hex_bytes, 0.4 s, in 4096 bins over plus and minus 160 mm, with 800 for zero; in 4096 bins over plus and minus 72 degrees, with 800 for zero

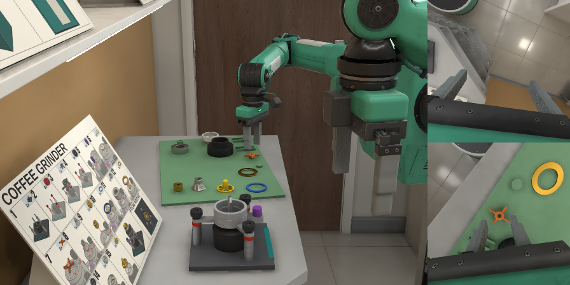R 104 518 1428, 0 100 0, -62 0 -79, 40. L 171 256 557, 0 100 0, 13 0 -99, 110. Camera 1457, -1 34 94, 100 3 0

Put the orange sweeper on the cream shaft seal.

80180E82A8008007FFA2D8038038008008007FF000
